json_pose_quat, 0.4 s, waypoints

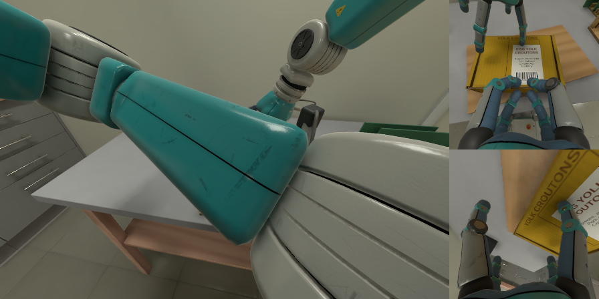R 523 48 115, 13 38 -92, -94 34 0, 126, tips 0 -73 123, 72 0 123, 0 73 123, -73 0 123. L 365 -19 118, 76 0 -64, 45 -72 53, 18, tips 0 16 123, 15 0 123, 0 -16 123, -16 0 123. Base. Head 17 35. Camera 159 26 321, 78 24 -58, 30 -96 0
{"right": {"position": [0.523, 0.048, 0.115], "rotation": [0.166, -0.564, 0.800, 0.118], "gripper": 0.126, "thumb": [0.000, -0.073, 0.123], "index": [0.072, 0.000, 0.123], "middle": [0.000, 0.073, 0.123], "ring": [-0.073, 0.000, 0.123]}, "left": {"position": [0.365, -0.019, 0.118], "rotation": [0.160, 0.840, 0.341, 0.390], "gripper": 0.018, "thumb": [0.000, 0.016, 0.123], "index": [0.015, 0.000, 0.123], "middle": [0.000, -0.016, 0.123], "ring": [-0.016, 0.000, 0.123]}, "base": [0.000, 0.000, 0.000], "head": [0.300, 0.619]}

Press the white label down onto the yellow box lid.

{"right": {"position": [0.520, 0.048, 0.122], "rotation": [0.173, -0.564, 0.798, 0.126], "thumb": [0.000, -0.074, 0.123], "index": [0.073, 0.000, 0.123]}, "left": {"position": [0.368, 0.047, 0.149], "rotation": [0.156, 0.844, 0.344, 0.382]}}
